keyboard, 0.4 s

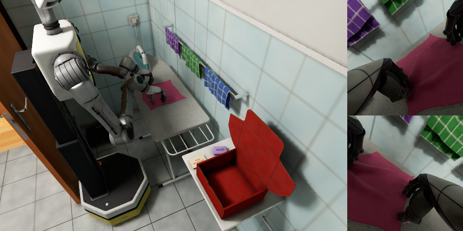R -160 943 1107, 4 100 2, 92 -5 39, 50, tips 13 18 134, 25 84 135, 6 84 135, -11 84 131. L -238 945 1292, 2 100 1, -92 2 -39, 10, tips 16 -38 134, 25 -63 135, 7 -64 136, -11 -64 131. Base. Camera 999, -4 70 71, 100 6 0

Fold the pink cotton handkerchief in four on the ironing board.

R> d28 r1 w15 q1 j1 z4 thumb 0 -2 0 index 0 1 0 middle 0 1 0 ring 0 2 -1 L> d20 r2 w14 q1 z7 thumb 0 3 0 index 0 -4 0 middle 0 -4 0 ring 0 -3 0
